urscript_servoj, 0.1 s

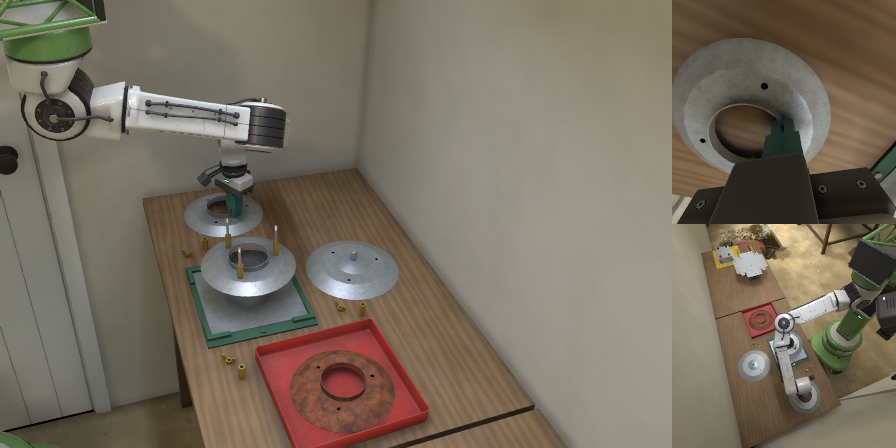R joints 28 80 -120 87 -100 60 -127, 759 127 24, 0 0 -100, 21 -98 0, 3. Torso joints 557. Base. Camera 5 -1142 1044, 54 61 -58, 78 -63 6
servoj([0.4858, 1.3975, -2.0981, 1.5260, -1.7431, 1.0416, -2.2166])
rq_move(246)
set_torso([0.557])
set_base([0.000, 0.000, 0.0000])

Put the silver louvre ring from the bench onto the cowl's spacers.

servoj([0.5070, 1.4342, -2.0654, 1.5791, -1.7273, 1.0790, -2.2041])
rq_move(255)
